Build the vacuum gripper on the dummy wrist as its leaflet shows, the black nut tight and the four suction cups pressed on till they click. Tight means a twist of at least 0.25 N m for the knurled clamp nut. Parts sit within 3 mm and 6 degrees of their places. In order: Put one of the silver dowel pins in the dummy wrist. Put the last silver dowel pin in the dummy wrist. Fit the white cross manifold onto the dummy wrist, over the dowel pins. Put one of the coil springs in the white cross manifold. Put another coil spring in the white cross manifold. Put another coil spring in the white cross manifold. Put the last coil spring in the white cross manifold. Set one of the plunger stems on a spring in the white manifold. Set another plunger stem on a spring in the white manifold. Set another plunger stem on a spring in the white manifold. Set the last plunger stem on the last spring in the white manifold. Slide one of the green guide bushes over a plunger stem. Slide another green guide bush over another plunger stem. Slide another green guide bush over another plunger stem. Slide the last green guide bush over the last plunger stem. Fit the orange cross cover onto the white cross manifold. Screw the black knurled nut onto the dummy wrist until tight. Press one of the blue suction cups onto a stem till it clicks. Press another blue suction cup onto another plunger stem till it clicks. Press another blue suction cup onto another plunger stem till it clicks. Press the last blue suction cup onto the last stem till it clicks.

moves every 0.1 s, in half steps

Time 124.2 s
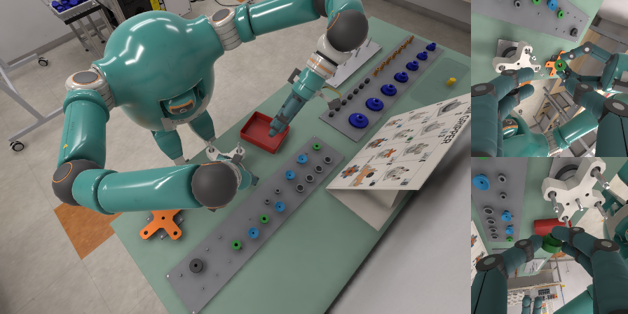C560 R496635317514582555411487543015t500484645i512511644m488521647e417607297 L517617333445574461470440426037t500527646i512473647m488473647e562593428

R516486498529502480500 L462510456488506510500
R514488498527500482500 L468522467
R514488498525500483500 L469528475
R512492500518502486500 L474528482
R508496501511502491500 L482524485
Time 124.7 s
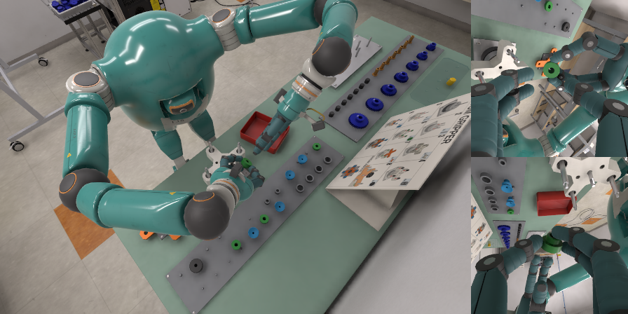C560 R500632317526566571409491541015t500484645i512511644m488521647e416614296 L508623325442571460471436428037t500527646i512473647m488473647e561596421

L491512493
hold
hold
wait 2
L498502500500500502500
L496506497
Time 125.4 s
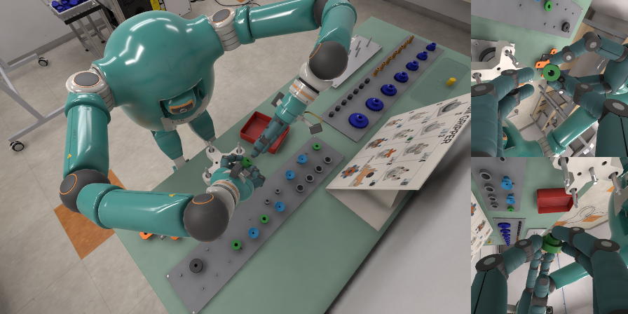C560 R500632317526565571409491541015t500484645i512511644m488521647e416615295 L507624324442571459472436429037t500527646i512473647m488473647e561596420

L495508495499502504500
L493508493
L493506493
L493506495500500502500
L493508495499500504500
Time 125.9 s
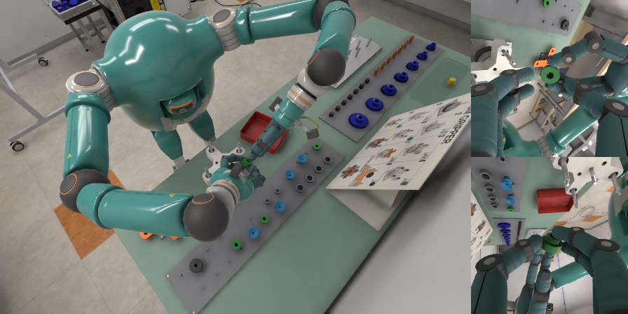C560 R500632317526565571409491541015t500484645i512511644m488521647e416615295 L506626323440569460473435429037t500527646i512473647m488473647e561598418

L493508495497502504500
L493506495
L493506495
L493508495
L493508495
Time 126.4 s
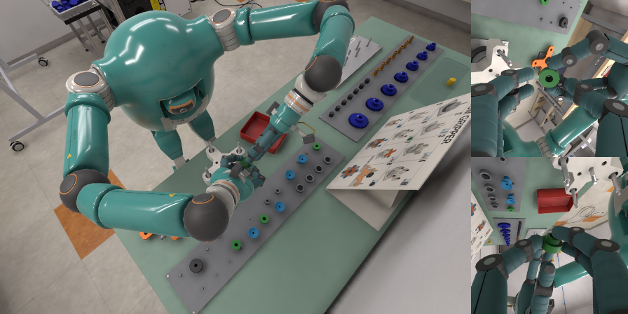C560 R500632317526565571409491541015t500484645i512511644m488521647e416615295 L504628322439568460473434430037t500527646i512473647m488473647e561599417

L493508495
L495508495
L494506497
L494504497
L496504497
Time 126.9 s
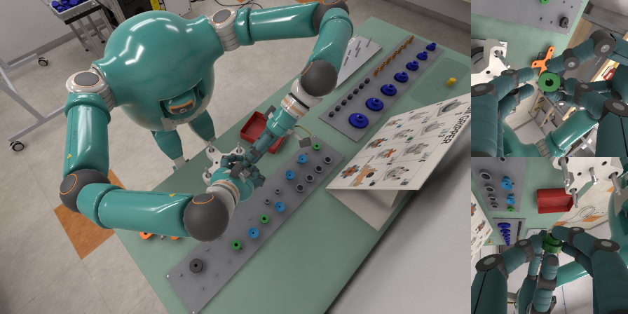C560 R500632317526565571409491541015t500484645i512511644m488521647e416615295 L502630321439568460473434430037t500527646i512473647m488473647e561600415

L498504498
hold
hold
Lt500498500i500503500m500502500
Lt500490500i500511500m500511500
Lt500497499i500503499m500502499
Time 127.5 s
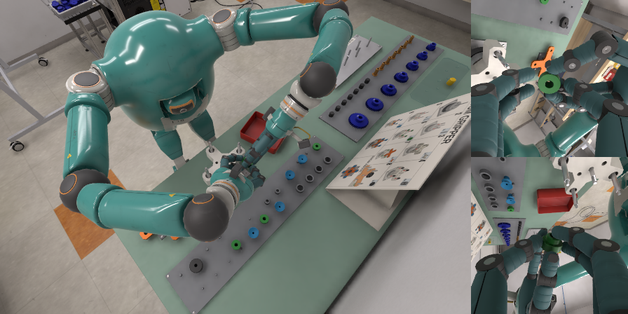C560 R500632317526565571409491541015t500484645i512511644m488521647e416615295 L502630320439568460473434430032t500525646i512476647m488475647e561600415

Lt500499500i500502500m500502500
Lt500499500i500505500m500506500
Lt500501500i500505500m500505500
Li500506500m500505500
Lt500497499i500502499m500501499
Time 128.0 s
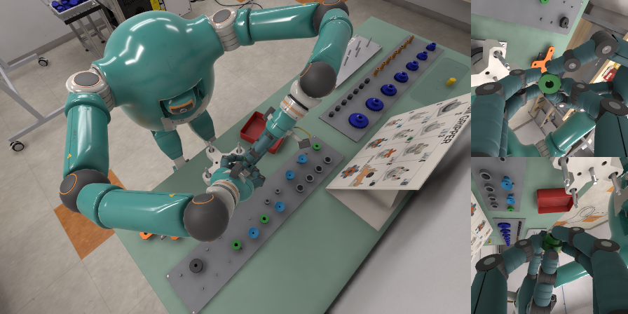C560 R500632317526565571409491541015t500484645i512511644m488521647e416615295 L502630320439568460473434430024t500523645i512483647m488482647e561600415

Lt500493498i500504498m500503498
hold
Lm500504499
Li500504499
Lt500495499
hold
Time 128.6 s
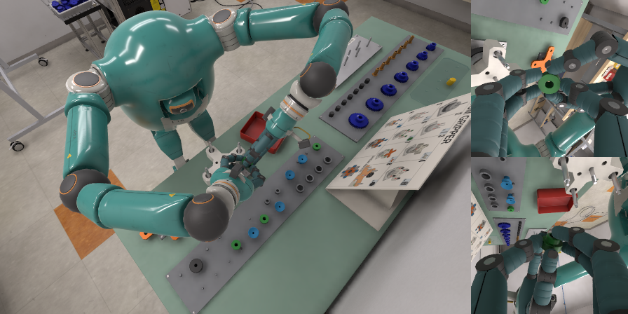C560 R500632317526565571409491541015t500483645i512511644m488521647e416615295 L502630320439568460473434430021t500521645i512483646m488483646e561600415

hold
Rt500504499m500491497 Lt500494499i500505499m500504499
R498502500t500501500m500498500
Rt500499500i500501500m500501500
Rt500498500i500503500m500503500
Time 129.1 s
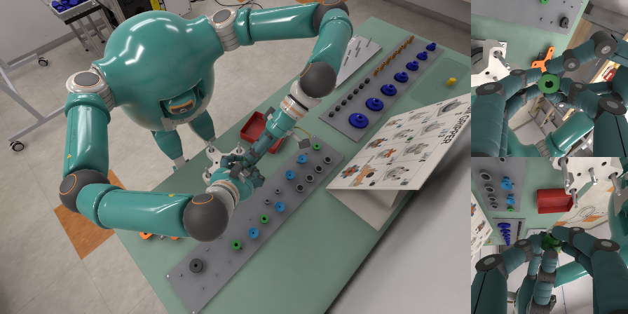C560 R500632317527565571409491542017t500482646i512511644m488522648e415615295 L502630320439568460473434430020t500520646i512483647m488482646e561600415

Rt500497499i500504500m500504499
Rt500494500i500508501m500505500 L502498500
Rt500492500i500511502m500505500
Ri500510502m500501500
Ri500508501 L503494505
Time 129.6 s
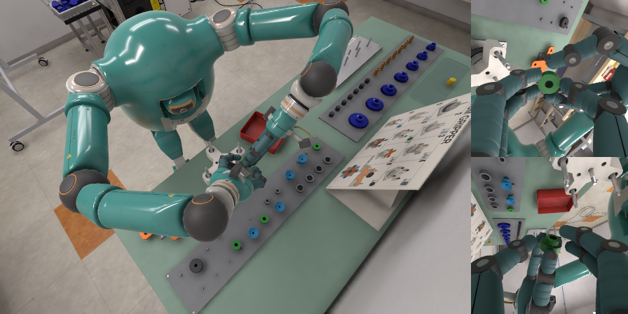C560 R500632317526565571409491541033t500474645i512521646m488527647e415615295 L502630320439568460473434430020t500520646i512483647m488482646e561600415

L511488508
L515482510
L516480512
L518480513e502490516
L519480511e500488514
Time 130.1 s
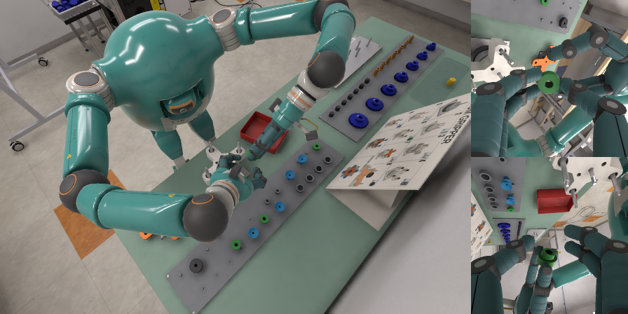C560 R500632317526565571409491541036t500473645i512525646m488526647e415615295 L505626323439568460473434430020t500520646i512483647m488482646e561598418

L517482510
L513486510
L507492505
hold
L500500500
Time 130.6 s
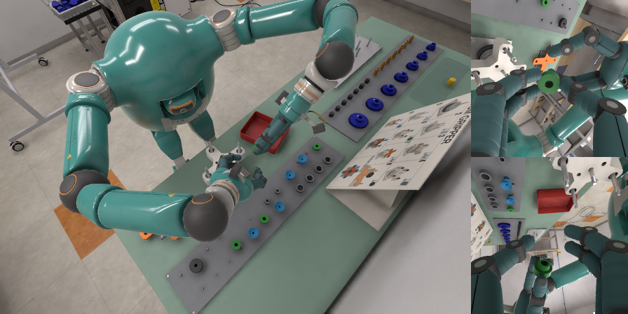C560 R500632317526565571409491541036t500473645i512526646m488526647e415615295 L509622325439568460473434430020t500520646i512483647m488482646e562597421

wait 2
R495500495496500501500 L502502500503500496500
R489500490489500505500 L504504503507500491500
R480500487481500507500 L506508503512500486500
R470500482475500509500 L505512505515500478500
R465500477470500510500e474460498 L507514507516500474500
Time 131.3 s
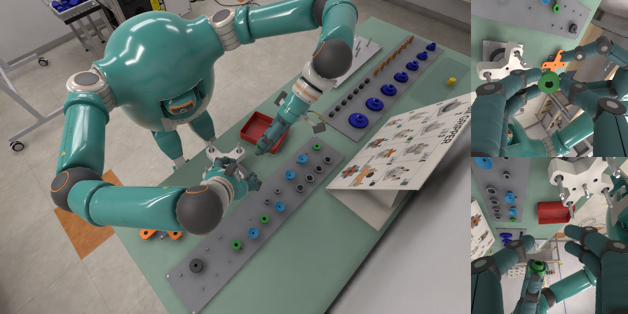C560 R496632314523575562410493543036t500473645i512526646m488526647e413611295 L510624326446577465466443425020t500520646i512483647m488482646e560594418

R463502477466500511500e478460499 L509514507518500472500
R463502477466500513500e478464501 L509514505520500471500
R463504477466500513500 L509516505520498471500
R463500477466500513500 L509514505518498470500
R463504477466500513500 L509518507520500471500
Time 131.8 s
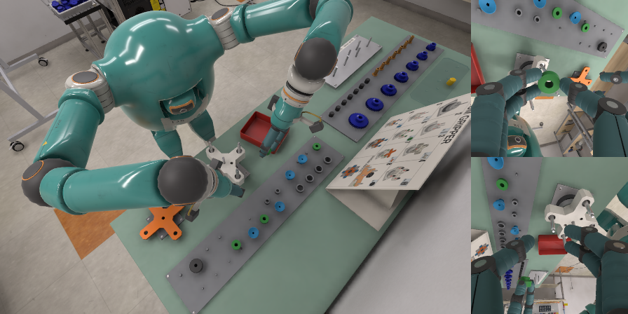C560 R485633306513593535411496544036t500473645i512526646m488526647e407602295 L513629328470593480455468417020t500520646i512483647m488482646e554587410

R463500477466500513500 L507514507520500471500
R463502477466500513500 L507514505520500471500
R465502479468500512500 L507514505518500472500
R470504482472500510500 L507514505515500476500t500494498i500505498m500505499e475482476
R478502487479500507500 L505510505510500483500
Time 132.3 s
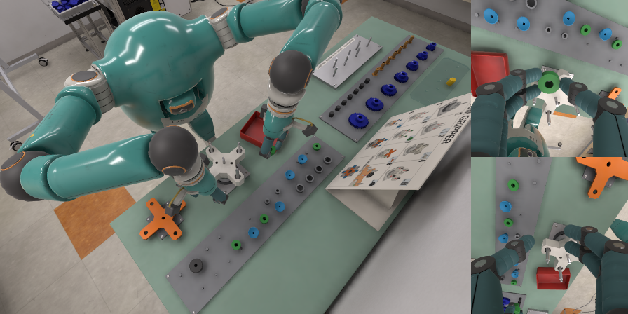C560 R476634300503600506411500545036t500473645i512526646m488526647e402596296 L516633330495600497449495414020t500520646i512483647m488483646e547582401

R485502492487500506500 L504506503506500489500
hold
L500500500502500498500
hold
R500500500
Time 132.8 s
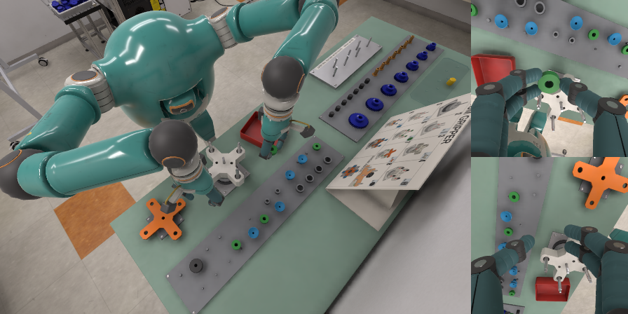C560 R474634298500600500411500545036t500473645i512526646m488526647e401595296 L516634330500600501449500414020t500520646i512483647m488483647e545581400

Rt500496500i500505500m500504499 L498500502
R501504494500504500500t500491500i500510500m500509499 L487504506
R500510484500512500500t500491500m500509500 L474506513500502500500
R500518474500520500500m500506500 L455510520
R501524464500528500500 L436516527500502500500
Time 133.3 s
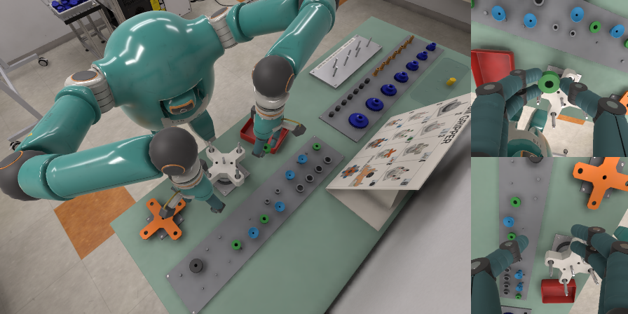C560 R474636295500600500415500552052t500465645i512534646m488534647e401596296 L511635333500600501449501414020t500520646i512483647m488483647e545581400

R502530458500534500500 L422520536498502502500
R502532456500536500500 L416520539498502502500e488486496
R502532454498536500500 L414520540500504500500e481484489
R503532452498536500500 L414522540i500504499m500504499e476484483
R503532452500536500500 L414524540500502502500
